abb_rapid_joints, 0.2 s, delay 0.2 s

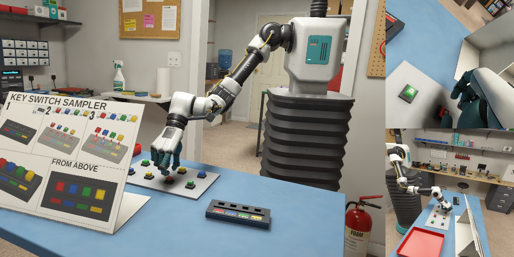R joints 16 34 80 26 -61 11, 512 -489 889, 0 0 -100, 96 -27 0, 16, tips 17 26 106, 17 69 107, 6 44 74, -10 40 66, -21 39 60. Torso joints 430. Base. Camera 1339 -319 1234, -96 -13 -23, -14 99 4
MoveAbsJ [15.6,33.9,80.3,25.8,-60.8,11.4], vmax, fine, tool0;
g_MoveTo 15.7;
Set_thumb [16.9,25.5,106.1];
Set_index [17.3,68.7,107.3];
Set_middle [6.2,43.7,74.4];
Set_ring [-9.6,40.2,66.0];
Set_little [-21.4,38.6,59.7];
Set_torso [429.6];
Set_base [0.0,0.0,0.0];

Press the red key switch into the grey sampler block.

MoveAbsJ [15.4,33.2,77.5,25.7,-58.1,10.2], vmax, fine, tool0;
g_MoveTo 11.6;
Set_thumb [16.9,30.5,106.1];
Set_index [17.3,63.7,107.3];
Set_middle [6.2,43.8,74.1];
Set_ring [-9.7,39.7,66.2];
Set_little [-21.2,38.6,59.7];
